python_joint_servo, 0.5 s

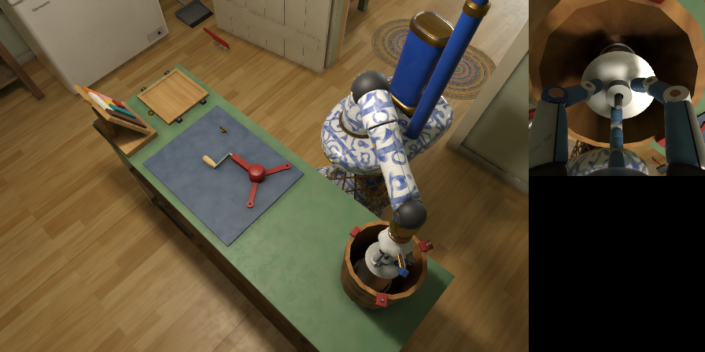R joints -33 38 37 83 -25 61 137, 356 461 240, 6 9 -99, 46 -89 -6, 43, tips 0 -29 146, 26 14 146, -26 14 146. Torso joints 577. Base. Camera 794 578 1333, -23 -43 -87, -84 54 -4
arm.servo_j([-0.581, 0.657, 0.640, 1.451, -0.441, 1.062, 2.395])
arm.gripper.move(0.043)
arm.move_thumb(0.000, -0.029, 0.146)
arm.move_index(0.026, 0.014, 0.146)
arm.move_middle(-0.026, 0.014, 0.146)
torso.move(0.577)
base.move(0.000, 0.000, 0.000)

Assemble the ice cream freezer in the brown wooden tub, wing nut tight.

arm.servo_j([-0.579, 0.634, 0.647, 1.421, -0.422, 1.109, 2.379])
arm.gripper.move(0.053)
arm.move_thumb(0.000, -0.035, 0.146)
arm.move_index(0.031, 0.018, 0.146)
arm.move_middle(-0.030, 0.017, 0.146)
